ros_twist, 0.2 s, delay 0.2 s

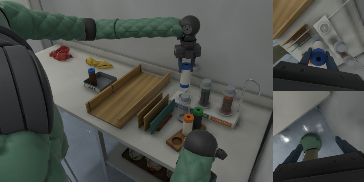R 455 -294 131, 0 0 -100, 0 -100 0, 110. L 803 96 276, 0 0 -100, 84 -54 0, 44. Base. Camera 113 -533 804, 44 69 -58, 82 -57 -6

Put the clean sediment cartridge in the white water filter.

right_twist: {linear: {x: 0.000, y: 0.000, z: 0.000}, angular: {x: 0.00, y: 0.00, z: 0.00}}
right_gripper: {position: 0.110}
left_twist: {linear: {x: 0.102, y: 0.081, z: -0.171}, angular: {x: 0.00, y: 0.00, z: 0.06}}
left_gripper: {position: 0.034}
cmd_vel: {linear: {x: 0.000, y: 0.000}, angular: {z: 0.00}}
